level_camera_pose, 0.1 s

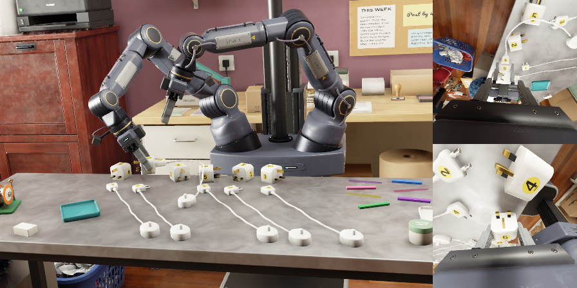R -236 474 1596, 50 87 3, -7 0 100, 49. L -173 337 1600, -42 91 -3, 7 0 -100, 56. Camera 526, -2 26 97, 100 7 0
R441618649550587503493500600049 L457584650458591497507500400056

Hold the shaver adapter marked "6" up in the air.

R441607649550587503493500600039
